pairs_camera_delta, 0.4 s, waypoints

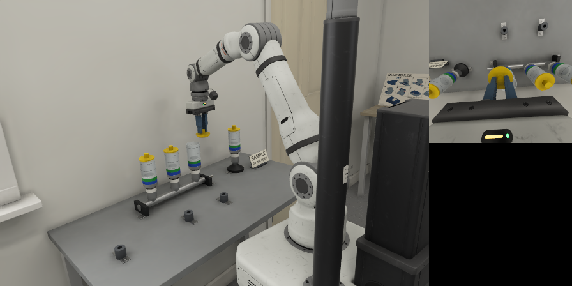R -48 -53 1245, 6 95 30, -72 25 -65, 16. Base. Camera 585, -6 -95 -30

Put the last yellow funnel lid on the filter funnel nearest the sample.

position x=-44 y=+4 z=+20 rotation rx=+0.2 ry=+0.1 rz=+0.2 grip=-16 | base forward=+0 left=+0 turn_left=+0.0
